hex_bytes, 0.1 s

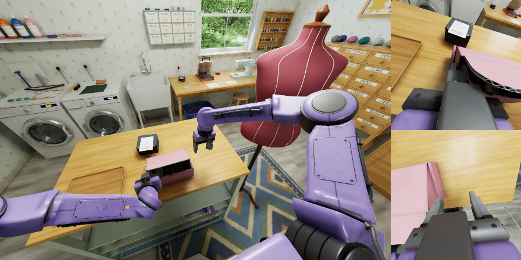R 33 505 449, -6 99 10, 94 2 33, 64. L -223 561 343, -29 46 84, 93 -5 36, 2. Base. Camera 661, 0 65 76, 100 0 0

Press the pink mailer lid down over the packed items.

8677CF8188C982879546B800800800800800800FFC800800800
